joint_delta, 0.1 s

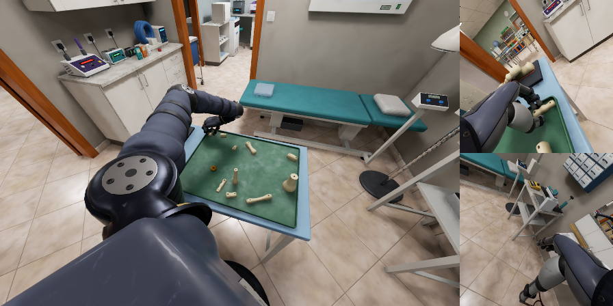R joints 40 124 -41 121 100 -46 23, 383 -492 285, 0 0 -100, 99 -17 0, 96, tips 15 -12 123, 21 106 124, 4 106 125, -13 107 122, -28 104 102. L joints 84 57 -122 57 71 -91 136, 446 654 23, -13 16 -98, 63 -75 -21, 19, tips 15 -30 125, 24 -64 126, 6 -64 125, -10 -40 66, -21 -39 59. Torso joints 720. Base. Head 51 48. Camera 100 61 590, 43 52 -74, 77 -63 0

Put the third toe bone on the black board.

R500500501500500500501500t500500500 L499500500499500501499493t500494500i500506500m500505500r500500500l500500500 B500500500 E500500
